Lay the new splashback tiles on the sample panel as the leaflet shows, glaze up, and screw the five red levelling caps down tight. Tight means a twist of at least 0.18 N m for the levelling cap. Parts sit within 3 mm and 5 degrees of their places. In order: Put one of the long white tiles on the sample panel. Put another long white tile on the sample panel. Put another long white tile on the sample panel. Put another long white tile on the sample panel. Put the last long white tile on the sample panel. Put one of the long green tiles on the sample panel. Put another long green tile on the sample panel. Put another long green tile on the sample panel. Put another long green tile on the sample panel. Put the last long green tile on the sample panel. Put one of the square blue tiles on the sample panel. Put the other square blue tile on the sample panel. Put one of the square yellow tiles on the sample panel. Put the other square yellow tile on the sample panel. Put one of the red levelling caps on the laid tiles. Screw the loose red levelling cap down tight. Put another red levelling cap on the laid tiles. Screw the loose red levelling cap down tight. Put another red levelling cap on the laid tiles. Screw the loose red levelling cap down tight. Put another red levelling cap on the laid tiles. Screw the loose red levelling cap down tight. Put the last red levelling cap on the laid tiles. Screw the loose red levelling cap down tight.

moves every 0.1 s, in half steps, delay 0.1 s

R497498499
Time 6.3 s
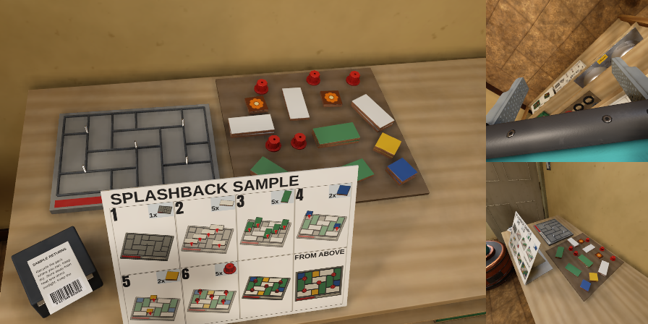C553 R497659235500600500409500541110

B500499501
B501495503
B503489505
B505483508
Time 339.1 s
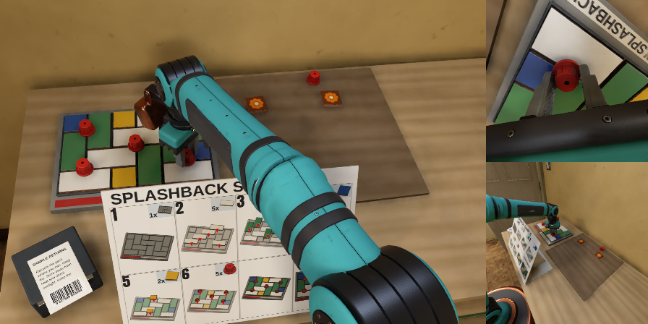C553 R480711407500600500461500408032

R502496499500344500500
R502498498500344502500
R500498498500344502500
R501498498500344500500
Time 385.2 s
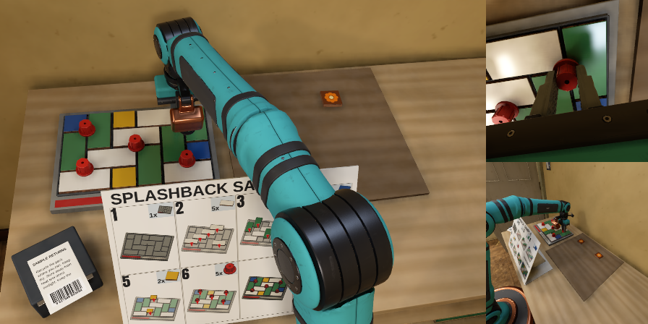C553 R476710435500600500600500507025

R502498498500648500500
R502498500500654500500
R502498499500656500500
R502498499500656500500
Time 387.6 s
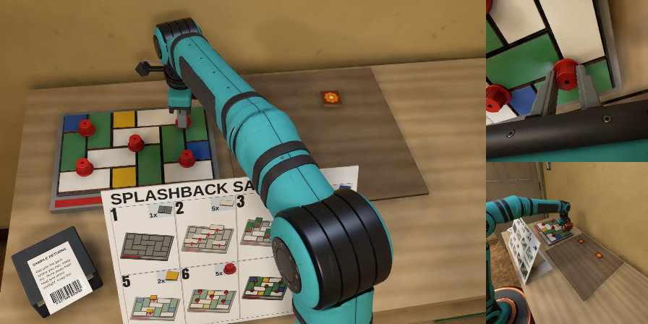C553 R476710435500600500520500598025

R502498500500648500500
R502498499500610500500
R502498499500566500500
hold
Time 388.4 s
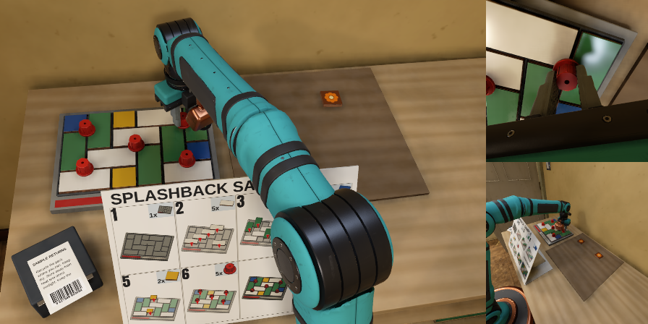C553 R476710435500600500578500562025

R501498498500500500507
hold
hold
R501496498500492500500
R501496498500454500500
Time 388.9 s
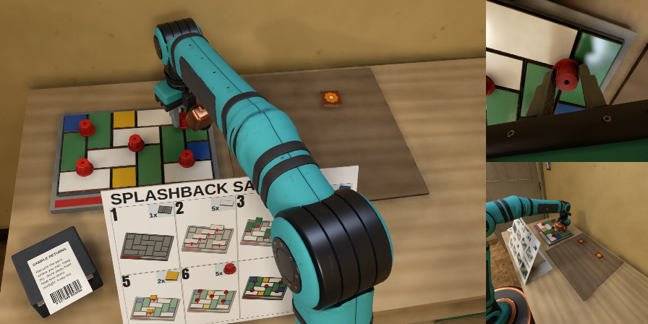C553 R476711435500600500578500562032

R501498498500408500500
R501498499500372500500
R502498499500354500500
R502498499501346502500
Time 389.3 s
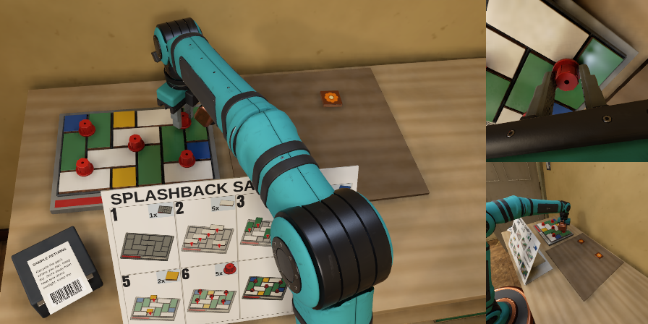C553 R476711435500600499542501591032

R501498497501344502500
R500498498502344502500
R500496498502344500500
R501496498502344501500
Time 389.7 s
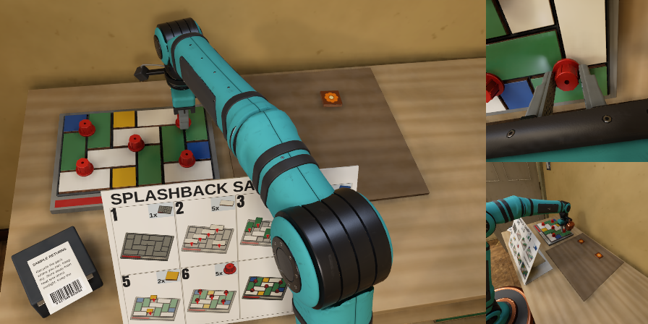C553 R476711435500600499462500592032

R501496498500344500500
R501498498500344500500
R502498499500344500500
R502498499501344502500
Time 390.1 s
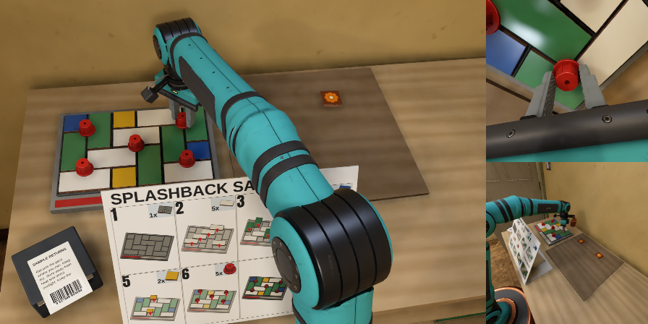C553 R476711435500600499406501534032

R502496500500344502500
R502496498500342502500
R502496498500342500500
R501498498500344500500
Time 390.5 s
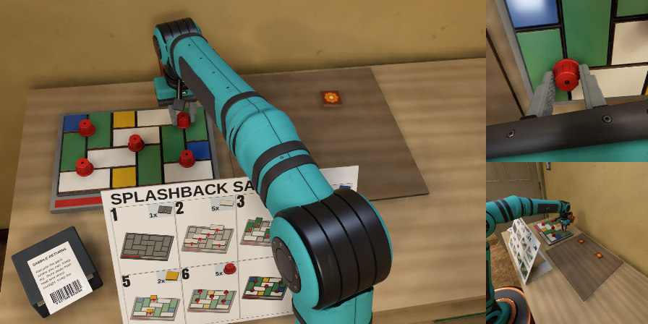C553 R476711435500600500412500453032

R501498498500344500500
R501498499500344500500
R502498499501344502500
R502496499501344502500
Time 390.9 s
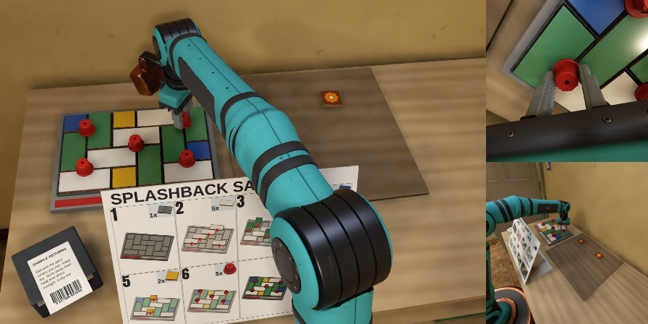C553 R476711435501600500476500403032

R502496500498344500500
R502496500498344500500
R500498500500344500500
R501498498500344500500
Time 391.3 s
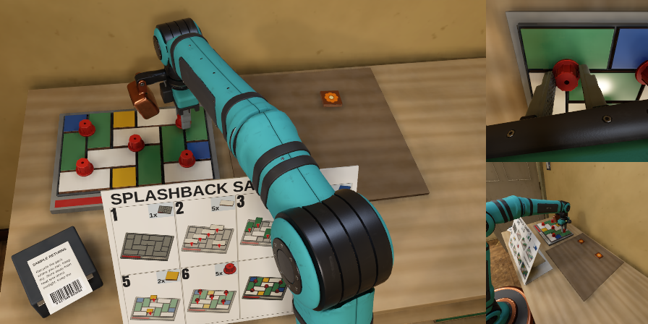C553 R476710435500600500556500417032

R501498498500344500500
R500498497500344500500
R501498497500350500500
R501498498500390500500
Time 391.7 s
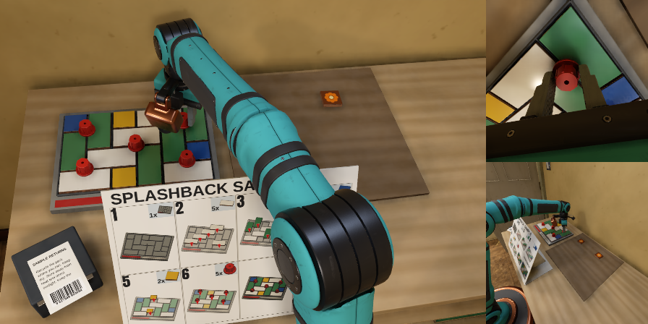C553 R476711435500600500599500485032

R502496498500434500500
hold
R500496500500490500484
hold
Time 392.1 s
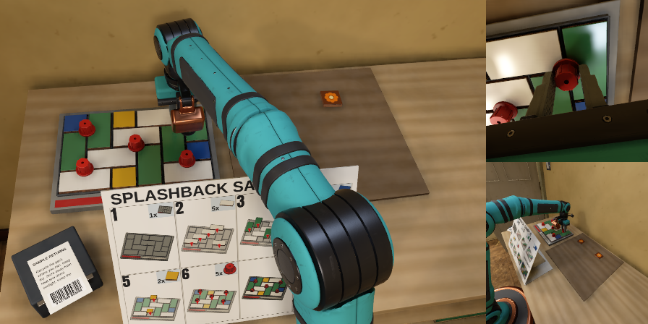C553 R476711435500600500597500523032

hold
hold
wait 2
R502498499500548500500
R502498499500594500500
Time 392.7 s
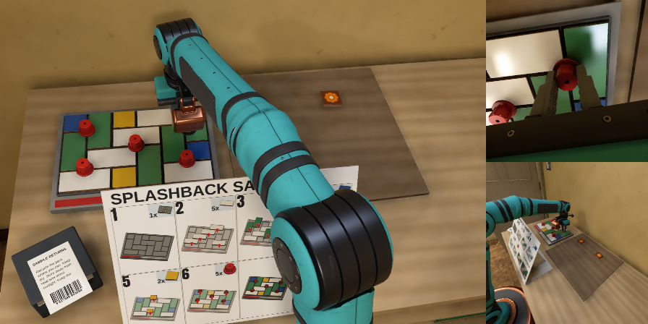C553 R476710435500600500597500524025

R502498498500632500500
R502498498500648500500
R502498500500654500500
R502498499500656500500
